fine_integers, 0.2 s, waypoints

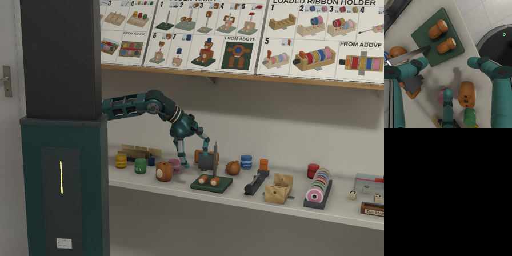R 122 -364 109, 18 -24 -95, -18 94 -28, 78, tips 0 -48 153, 41 24 153, -41 23 153. Base. Camera -1573 -461 641, 97 6 -24, 6 -100 2
12165,-36402,10888,-3091,29436,-3947,7817,0,-4790,15261,4093,2363,15300,-4070,2350,15274,0,0,0

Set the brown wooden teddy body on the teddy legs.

15072,-30919,11584,-4381,28677,-3111,8207,0,-4950,15260,4289,2468,15296,-4269,2457,15269,2,0,-1
